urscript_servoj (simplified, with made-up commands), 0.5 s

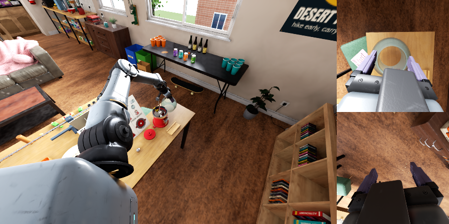R joints 31 -1 -2 69 2 -100 0, 601 -234 128, 0 0 -100, 0 -100 0, 94. L joints 27 92 -75 64 -20 15 108, 315 826 143, 38 21 -90, 49 -87 0, 87. Torso joints 539. Base. Head 80 50. Camera 173 75 867, 11 63 -77, 98 -18 0
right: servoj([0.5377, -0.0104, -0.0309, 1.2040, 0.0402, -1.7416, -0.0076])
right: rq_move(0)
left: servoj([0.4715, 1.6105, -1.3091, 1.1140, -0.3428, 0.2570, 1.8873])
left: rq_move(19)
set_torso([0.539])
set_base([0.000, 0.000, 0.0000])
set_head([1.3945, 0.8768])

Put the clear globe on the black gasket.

left: servoj([0.5268, 1.8556, -1.2261, 1.3837, -0.4927, 0.1945, 2.0002])
left: rq_move(46)
set_base([0.000, 0.000, 0.0001])
